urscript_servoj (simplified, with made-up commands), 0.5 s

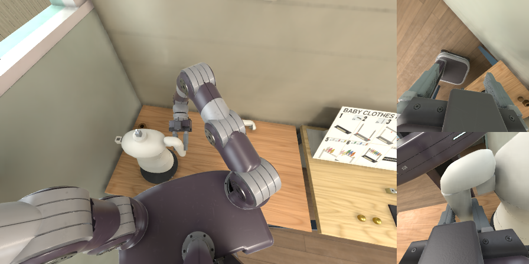R joints -15 72 -15 96 -153 -89 24, 304 -16 259, -88 23 -41, 33 93 -18, 36. L joints 98 2 22 130 -1 24 1, 21 447 308, -1 3 -100, 99 14 -1, 94. Torso joints 749. Base. Camera 4 -15 908, 48 -13 -87, -27 -96 0
right: servoj([-0.2626, 1.2605, -0.2622, 1.6758, -2.6685, -1.5605, 0.4208])
right: rq_move(157)
left: servoj([1.7146, 0.0372, 0.3840, 2.2721, -0.0135, 0.4102, 0.0113])
left: rq_move(0)
set_torso([0.749])
set_base([0.000, 0.000, 0.0000])

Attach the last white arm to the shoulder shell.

right: servoj([-0.2630, 1.2579, -0.2605, 1.6787, -2.6726, -1.5510, 0.4281])
right: rq_move(122)
left: servoj([1.7140, 0.0385, 0.3839, 2.2708, -0.0138, 0.4105, 0.0123])
set_base([0.000, 0.000, -0.0005])
